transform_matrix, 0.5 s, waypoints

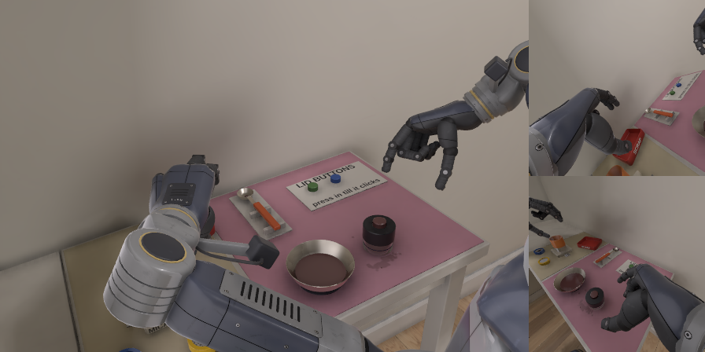R 410 -133 942, -7 57 -82, 99 13 1, 54, tips 15 0 124, 15 94 125, 6 44 74, -10 40 66, -21 39 60. L 541 192 985, 49 -41 -77, -53 56 -64, 72, tips 15 -3 124, 23 -90 125, 6 -91 125, -10 -40 66, -22 -39 59. Base. Camera 87 460 1358, 65 -54 -53, -67 -73 -7
right matrix: -0.109 0.992 -0.068 0.410 0.812 0.129 0.570 -0.133 0.574 0.007 -0.819 0.942; gripper: 0.054; thumb: 0.015 0.000 0.124; index: 0.015 0.094 0.125; middle: 0.006 0.044 0.074; ring: -0.010 0.040 0.066; little: -0.021 0.039 0.060
left matrix: -0.694 -0.526 0.491 0.541 -0.718 0.560 -0.414 0.192 -0.057 -0.640 -0.766 0.985; gripper: 0.072; thumb: 0.015 -0.003 0.124; index: 0.023 -0.090 0.125; middle: 0.006 -0.091 0.125; ring: -0.010 -0.040 0.066; little: -0.022 -0.039 0.059
base: 0.000 0.000 0.000

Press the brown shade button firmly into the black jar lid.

right matrix: -0.111 0.991 -0.072 0.423 0.813 0.132 0.567 -0.212 0.571 0.005 -0.821 0.963; gripper: 0.055
left matrix: -0.694 -0.526 0.491 0.541 -0.717 0.561 -0.414 0.191 -0.058 -0.640 -0.767 0.985; middle: 0.006 -0.090 0.125; little: -0.022 -0.040 0.059
